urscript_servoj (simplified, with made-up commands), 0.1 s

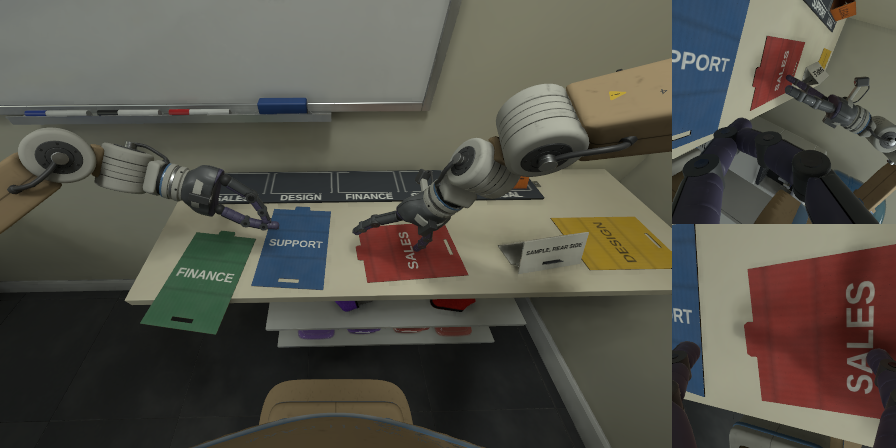R joints 119 25 -126 111 -37 4 -90, 425 -114 813, 18 35 -92, -4 -93 -37, 126, tips 0 -73 146, 0 73 147. L joints 66 47 -55 92 -58 31 -112, 438 122 894, 1 -91 -41, 35 -38 86, 0, tips 0 -27 136, 0 -34 156. Torso joints 375. Base. Head 0 50. Camera 113 0 1239, 64 0 -77, 0 -100 0
right: servoj([2.0726, 0.4412, -2.2002, 1.9405, -0.6469, 0.0667, -1.5774])
right: rq_move(0)
right: set_thumb([0.000, -0.073, 0.146])
right: set_index([0.000, 0.073, 0.147])
left: servoj([1.1488, 0.8225, -0.9656, 1.6118, -1.0127, 0.5384, -1.9479])
left: rq_move(255)
left: set_thumb([0.000, -0.027, 0.136])
left: set_index([0.000, -0.034, 0.156])
set_torso([0.375])
set_base([0.000, 0.000, 0.0000])
set_head([-0.0017, 0.8737])

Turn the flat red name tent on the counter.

right: servoj([2.0590, 0.4871, -2.1971, 1.9671, -0.6310, 0.0320, -1.9342])
right: rq_move(1)
left: servoj([1.1494, 0.8224, -0.9653, 1.6123, -1.0131, 0.5383, -1.9468])
left: set_thumb([0.000, -0.032, 0.132])
left: set_index([0.000, -0.023, 0.155])
set_base([0.000, 0.000, 0.0001])
set_head([-0.0034, 0.8741])
